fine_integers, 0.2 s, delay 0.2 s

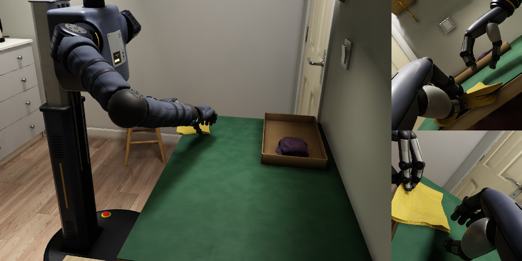R 421 34 842, 10 49 -86, 17 85 50, 30, tips 15 24 124, 21 69 125, 4 69 125, -13 70 121, -27 72 109. L 325 114 831, 74 -17 -65, -63 15 -76, 0, tips 15 -36 126, 23 -51 126, 4 -51 126, -13 -47 121, -28 -49 110. Base. Camera 605 -1211 1360, -15 91 -39, 99 17 1
42132,3403,84248,2969,29654,8009,2985,1478,2436,12438,2094,6895,12530,426,6948,12483,-1263,7019,12145,-2744,7212,10923,32473,11423,83101,-15247,19225,-8915,0,1514,-3614,12609,2265,-5055,12576,419,-5120,12629,-1298,-4749,12134,-2782,-4868,10962,0,0,0

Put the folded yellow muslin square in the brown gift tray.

42134,3410,84247,2968,29653,8009,2981,1463,2425,12430,2096,6893,12532,428,6946,12487,-1264,7017,12148,-2703,7253,10921,32529,11442,83596,-15336,19351,-8767,0,1660,-5610,11933,2047,-4008,12184,450,-4594,12378,-1289,-4708,12114,-2774,-4864,10962,-1,0,-1
